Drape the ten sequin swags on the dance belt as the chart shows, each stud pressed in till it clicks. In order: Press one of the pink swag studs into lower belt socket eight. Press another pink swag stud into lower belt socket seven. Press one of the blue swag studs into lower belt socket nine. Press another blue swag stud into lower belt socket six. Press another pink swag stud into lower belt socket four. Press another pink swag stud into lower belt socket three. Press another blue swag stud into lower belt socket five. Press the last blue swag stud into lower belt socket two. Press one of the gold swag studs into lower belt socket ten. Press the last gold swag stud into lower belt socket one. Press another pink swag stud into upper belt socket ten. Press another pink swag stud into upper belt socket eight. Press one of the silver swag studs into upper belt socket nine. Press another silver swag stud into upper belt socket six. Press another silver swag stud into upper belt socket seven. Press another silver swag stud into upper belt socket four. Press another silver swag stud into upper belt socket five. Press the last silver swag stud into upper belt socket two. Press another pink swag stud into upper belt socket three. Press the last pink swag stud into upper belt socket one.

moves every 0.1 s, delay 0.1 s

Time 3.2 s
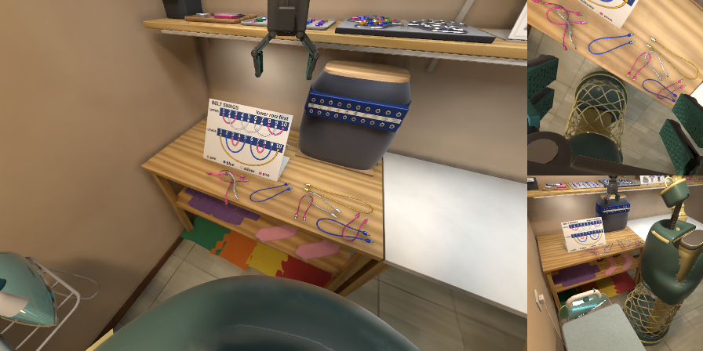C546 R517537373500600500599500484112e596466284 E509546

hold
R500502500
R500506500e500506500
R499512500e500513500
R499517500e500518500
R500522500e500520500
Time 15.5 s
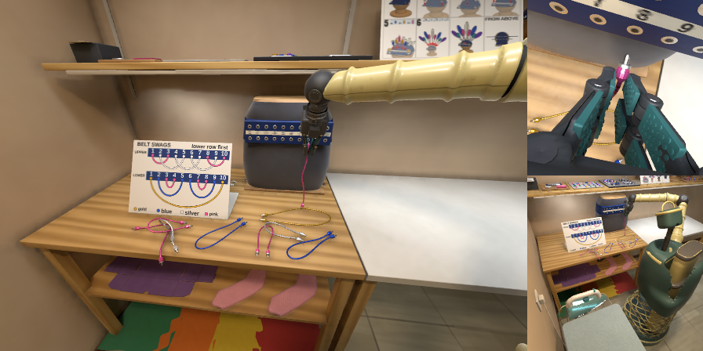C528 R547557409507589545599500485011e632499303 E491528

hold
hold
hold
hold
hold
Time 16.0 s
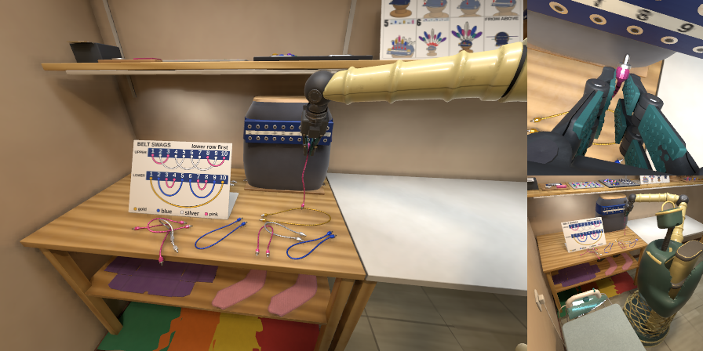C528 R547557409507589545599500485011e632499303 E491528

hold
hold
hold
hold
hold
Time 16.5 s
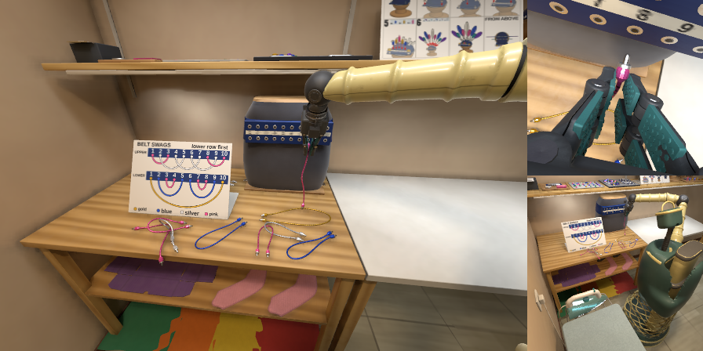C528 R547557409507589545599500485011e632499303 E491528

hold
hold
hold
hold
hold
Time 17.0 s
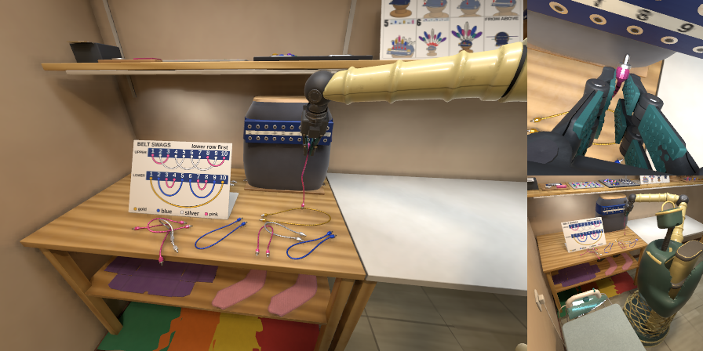C528 R547557409507589545599500485011e632499303 E491528

hold
hold
hold
hold
hold
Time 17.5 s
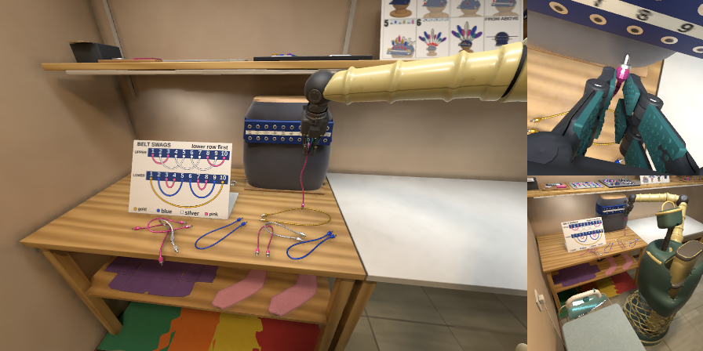C528 R547557409507589545599500485011e632499303 E491528

hold
R500499505500500500507
R501499510500501500500
R501499511
R500499510
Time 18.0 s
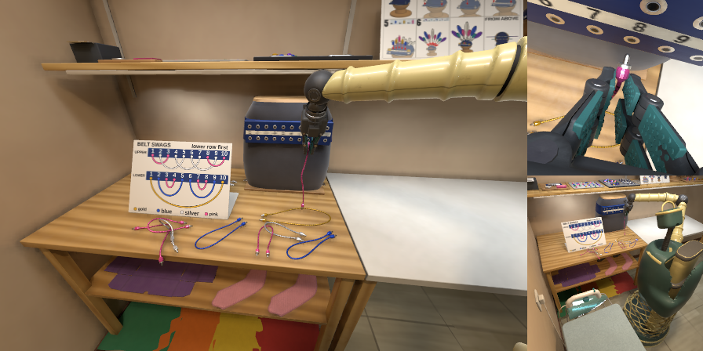C528 R548557412507589545599500484012e631499304 E491528

R500498508
R501499506
R501500503
hold
hold
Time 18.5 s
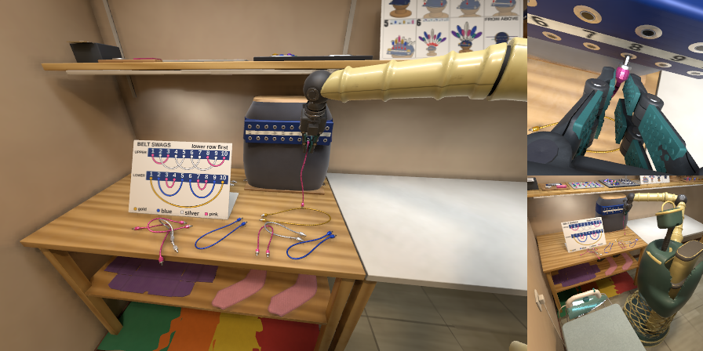C528 R548557415507589545599500485012e630499306 E491528

R500499501
R500498502
R500496502
R500494501
R500493501
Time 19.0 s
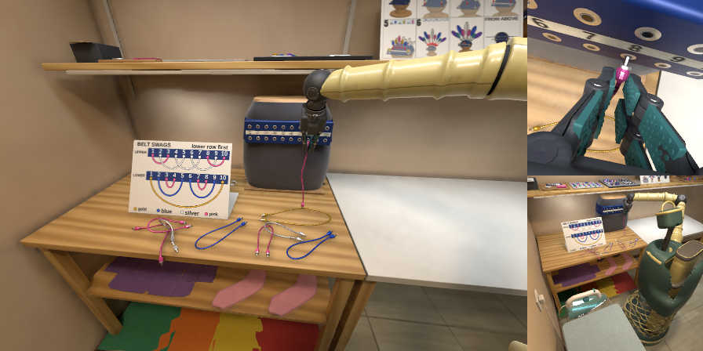C528 R548556415507589544599500484012e629499306 E491528

R500493501
hold
hold
R500499501500500500490
hold
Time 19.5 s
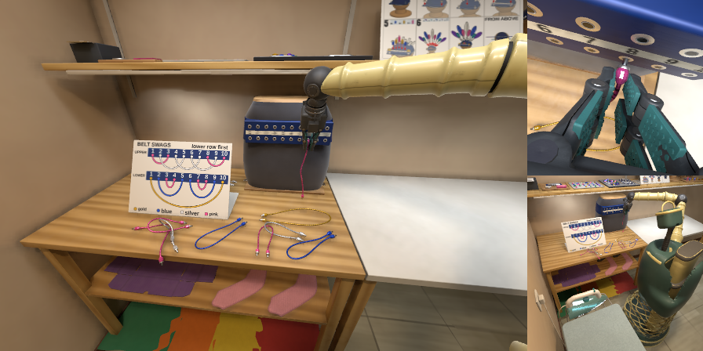C528 R548555415507589544599500484012e629499306 E491528

hold
hold
hold
hold
hold
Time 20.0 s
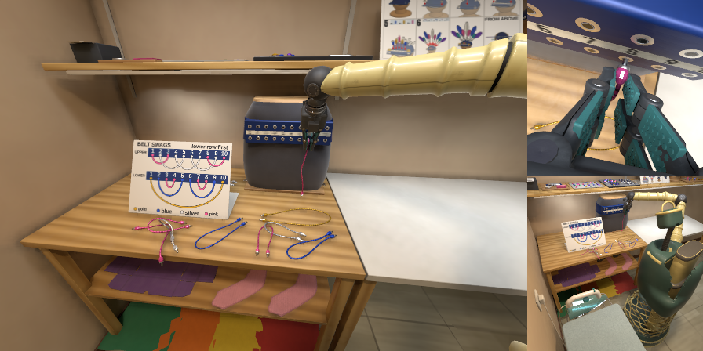C528 R548555416507590544599500484012e629499306 E491528

hold
R500498500499499500500
R501498501498497500500
R501498502e503505504
R500499504500499500500e501504504
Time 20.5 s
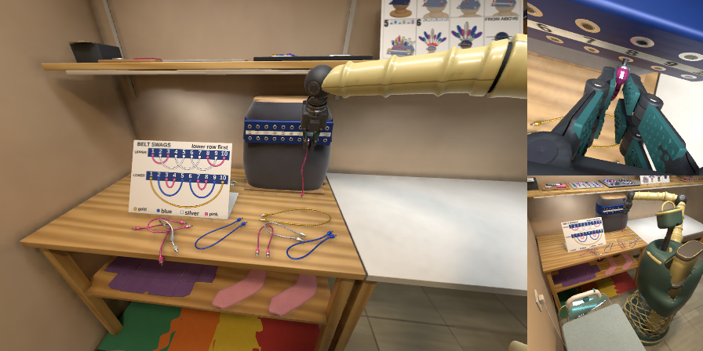C528 R548554416506591542599500487012e629499306 E491528

R500499505
R500500506
R501500507
R501500507
R500500504
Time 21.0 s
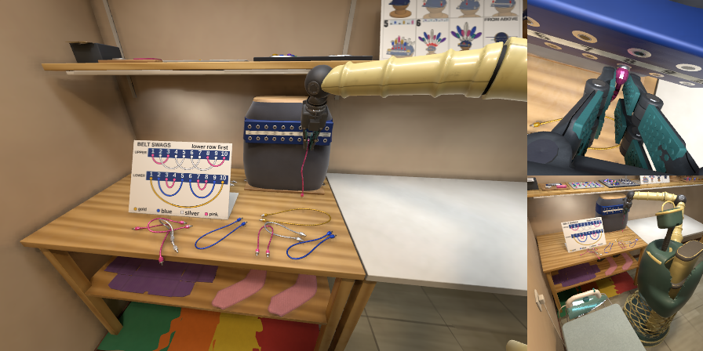C528 R548554417506591542599500488012e629500308 E491528

hold
hold
hold
hold
R500500502501500500510
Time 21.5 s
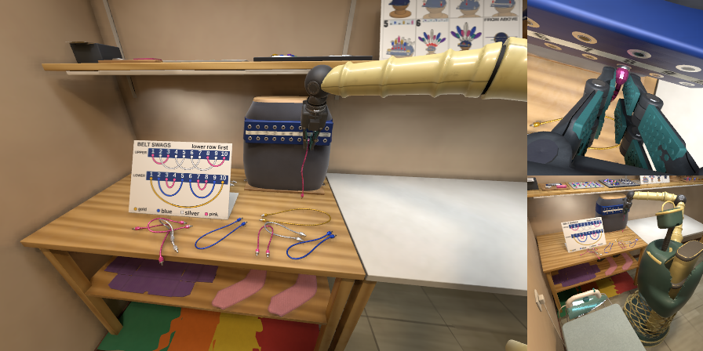C528 R548554418506591542599500487012e629500308 E491528

R500500501
R499500500
hold
hold
hold
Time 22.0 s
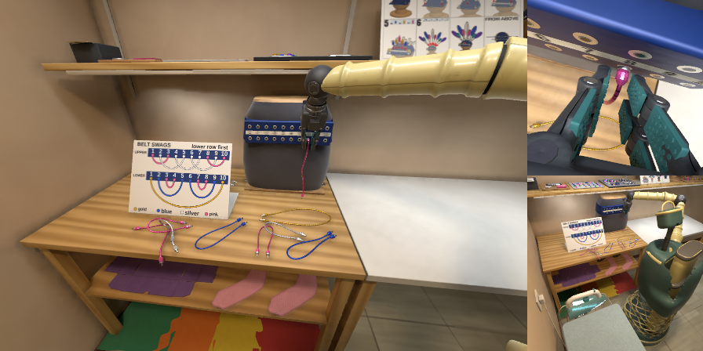C528 R548554417506590542599500487022e629500308 E491528

R500500500
hold
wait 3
R499493495501500500500
R498486488502499499500
R497483475504490494500e511496483
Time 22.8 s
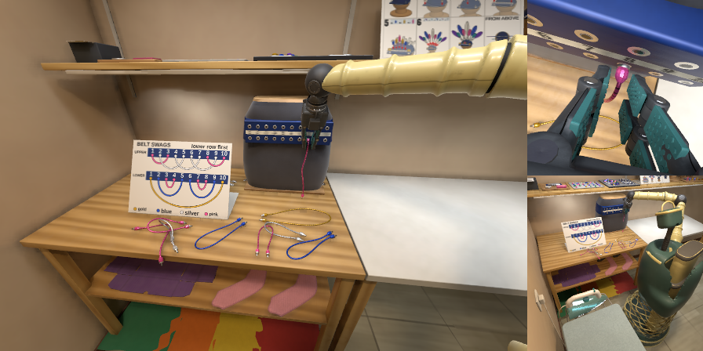C528 R548553416506590543599500488022e629500306 E491528

R496486466505481489508e517499479
R497499465505473484500e519503481
R496512468504467480500e519506485
R496518470503465477500e517507488
R496518470503465476500e515507489
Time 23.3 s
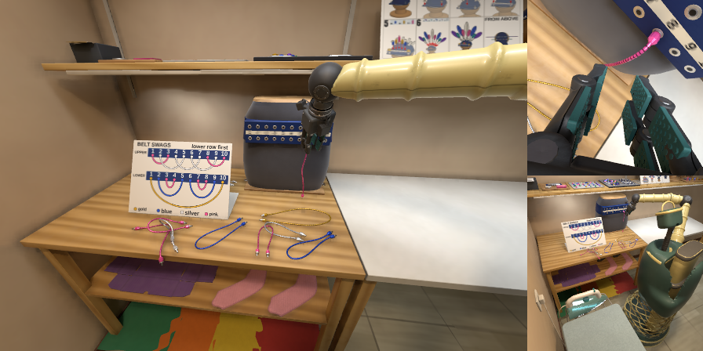C528 R546552399507584554590472532030e638500297 E491528

R496519472503466475500e513507491
R497521477503467475500e511507493
R498523483503468474500e508505496
R498524487503468473500e505504498
R498526492503469472500e502504501
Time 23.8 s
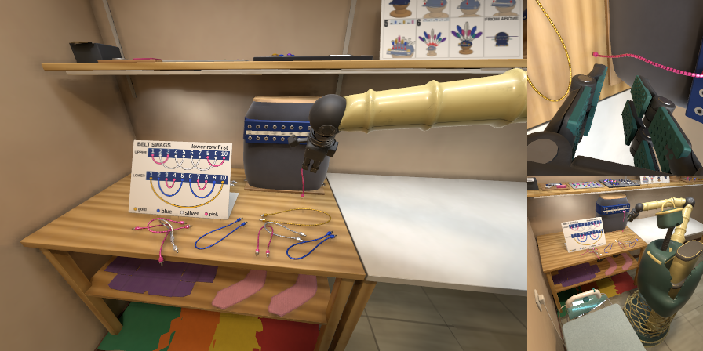C528 R545564386508576565531436571030e644504293 E491528

R499528496503470471500e500503504
R500530501503471471500
R500531504503471470500
R500533507502472469500e491498511
R500534510503473469500e488498514
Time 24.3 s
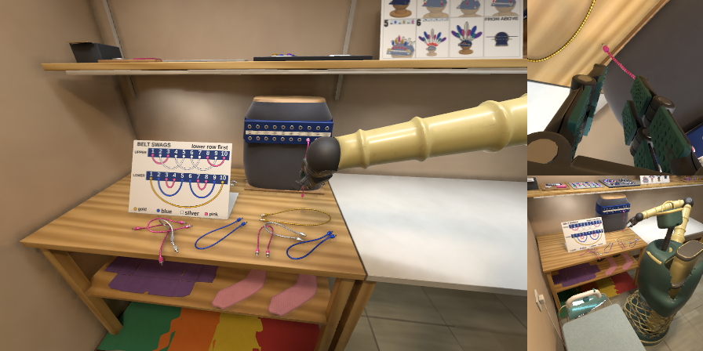C528 R544580386509567574453437562030e643504295 E491528

R501534512503473468500e484495515
R501533512503474467500e480493517
R501532515503477469500e477493520
R502531520502481473500e475495521
R503525525501487480500e479499520
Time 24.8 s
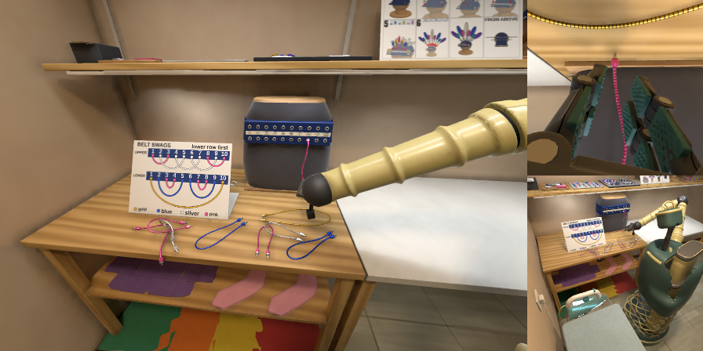C528 R545599394509557581405481525030e634502304 E491528

R503520528501491487500
R502514526501494492500
R502509519501497495500
R501503509
hold
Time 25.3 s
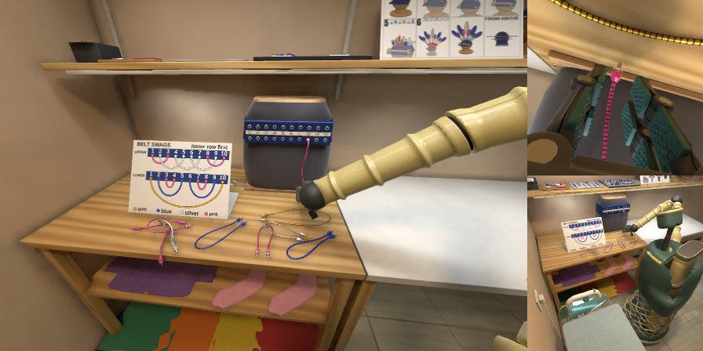C528 R547608406510554584401500511030e625502314 E491528

R500499500
hold
hold
hold
R501502505500500501500
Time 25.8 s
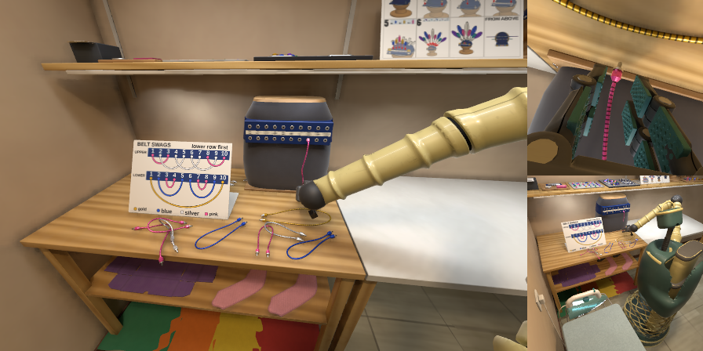C528 R547607406510554584401500512030e624502314 E491528

R502504511500500503500
R502504514500499503500
R502503515500499503500e507509504
R501501513e504507504
R501500510e501503502
